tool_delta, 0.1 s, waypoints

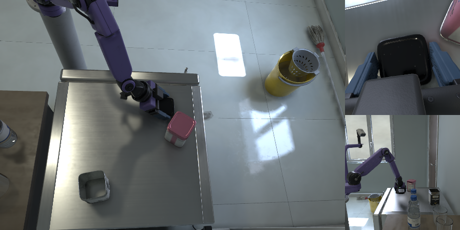R 91 855 418, 65 76 4, 4 1 -100, 81. Camera 1726, 13 91 41, 99 -14 0

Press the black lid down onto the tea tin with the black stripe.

R505514453490500512490
